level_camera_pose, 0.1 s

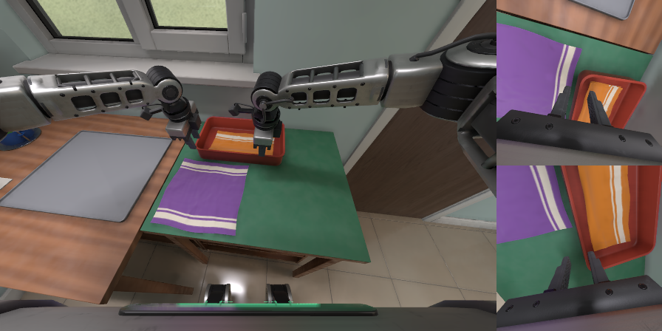R 46 381 377, 2 98 19, 14 -19 97, 33. L -181 381 410, 3 98 19, 14 -20 97, 33. Base. Head 0 51. Camera 1301, 0 78 62, 100 0 0
R511595344502598519514481597033 L455595353503598519514480597033 B500500500 E500500

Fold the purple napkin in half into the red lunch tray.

R503595334501599511514488598036 L447595343502599512514488598035 E501500
